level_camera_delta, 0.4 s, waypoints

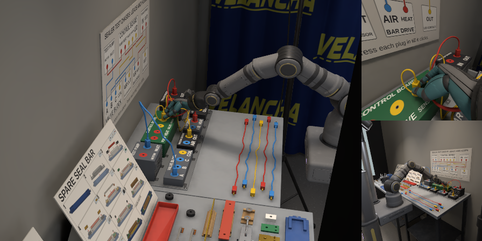R -28 889 1825, -72 64 -26, -32 3 95, 2, tips 17 29 104, 13 50 106, 6 38 53. Base. Camera 969, 2 44 90, 100 -3 0

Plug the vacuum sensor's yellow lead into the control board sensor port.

R500509494499538498498t501533481i508465479m500500500 B500500500
